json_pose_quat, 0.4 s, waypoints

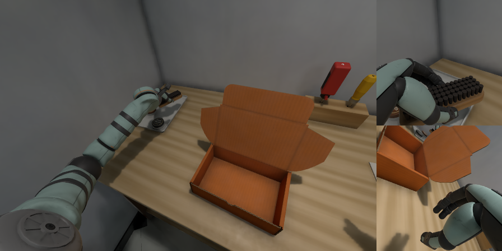R 436 -225 128, 9 15 -98, 57 80 17, 35, tips 13 16 104, 17 63 106, 3 63 105. L 663 468 93, 63 -23 -74, -44 -89 -9, 33, tips 13 -15 104, 18 -58 105, 4 -62 106. Base. Head 30 33. Camera 200 45 515, 57 42 -71, 49 -87 -12
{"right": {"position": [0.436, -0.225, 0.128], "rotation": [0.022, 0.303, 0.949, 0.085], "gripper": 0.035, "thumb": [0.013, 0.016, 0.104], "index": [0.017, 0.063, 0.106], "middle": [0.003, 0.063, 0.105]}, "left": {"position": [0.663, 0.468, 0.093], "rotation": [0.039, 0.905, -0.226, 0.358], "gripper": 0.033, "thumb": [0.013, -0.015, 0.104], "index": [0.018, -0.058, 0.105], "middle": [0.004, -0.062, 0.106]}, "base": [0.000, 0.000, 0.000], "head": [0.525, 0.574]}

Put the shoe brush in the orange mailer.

{"right": {"position": [0.436, -0.225, 0.129], "index": [0.018, 0.063, 0.106], "middle": [0.003, 0.062, 0.105]}, "left": {"position": [0.606, 0.431, 0.102], "rotation": [0.125, 0.830, -0.425, 0.341], "gripper": 0.018, "thumb": [0.014, -0.031, 0.101], "index": [0.018, -0.051, 0.103], "middle": [0.004, -0.053, 0.103]}}
